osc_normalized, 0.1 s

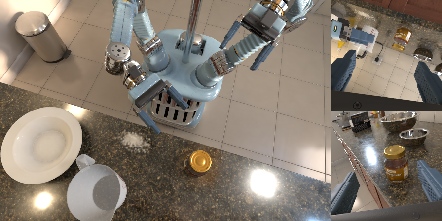R 568 51 1035, 48 86 -18, 87 -49 1, 94. L 361 184 1103, 81 -31 -50, 22 95 -23, 94. Camera 759 81 1533, -38 -9 -92, -29 96 3

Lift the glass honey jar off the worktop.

[0.029, 0.039, -0.003, -0.001, 0.009, 0.012, -1.00, 0.010, 0.000, -0.001, 0.083, -0.012, -0.038, -1.00]
